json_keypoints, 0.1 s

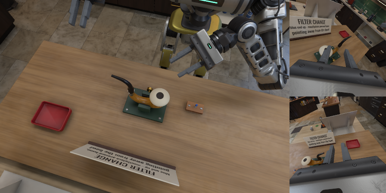R 427 -365 315, 91 1 -42, 3 -100 3, 22. L 438 -52 227, 57 -72 -41, -70 -68 22, 42. Camera 763 -70 679, -40 -11 -91, -27 96 1
{"right": {"points": [318.6, -366.4, 366.1, 426.8, -343.7, 314.9, 428.1, -385.8, 316.1]}, "left": {"points": [369.4, 33.8, 276.0, 415.9, -73.1, 234.1, 459.3, -31.1, 220.6]}}

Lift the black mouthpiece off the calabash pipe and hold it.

{"right": {"points": [351.4, -371.4, 339.2, 451.2, -349.9, 272.7, 451.8, -392.0, 273.4]}, "left": {"points": [380.5, -17.0, 271.5, 426.2, -115.6, 211.9, 468.8, -71.4, 203.8]}}
